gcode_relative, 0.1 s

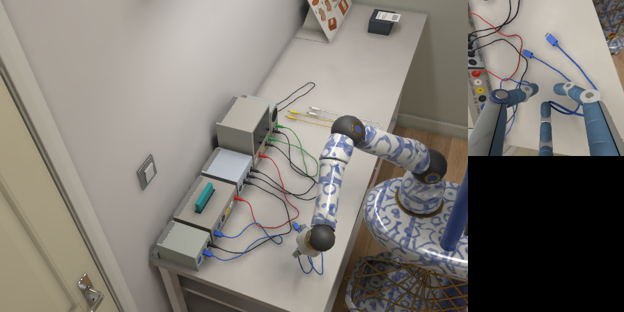R 357 329 915, 32 -41 -85, -52 68 -52, 29, tips 0 -23 147, 20 11 146, -20 11 146. Base. Camera 68 1230 2287, 35 -61 -71, -90 -43 -8

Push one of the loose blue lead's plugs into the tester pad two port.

G91 G1 X9.0 Y-16.0 Z-7.0 A-0.4 B-0.6 C-0.2 S29.8
